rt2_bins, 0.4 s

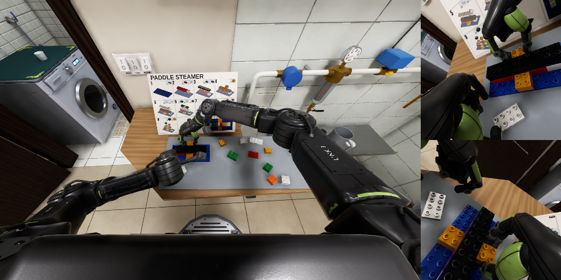R 486 101 45, -10 0 -100, -3 100 0, 25, tips 14 26 124, 25 66 126, 7 67 126, -10 43 56, -22 42 51. L 351 145 64, 1 1 -100, -90 -44 -1, 30, tips 16 -16 108, 16 -78 109, 6 -44 74, -10 -41 66, -21 -39 60. Base. Head 0 54. Camera 97 1 608, 59 0 -81, 0 -100 0

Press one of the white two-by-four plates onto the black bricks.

0 127 128 124 128 128 128 226 128 126 129 128 128 129 128 128 128 128 128 128 128 128 128 128 128 120 128 128 128 209 129 120 126 129 137 125 128 128 126 128 128 126 128 128 126 128 128 128 128 128
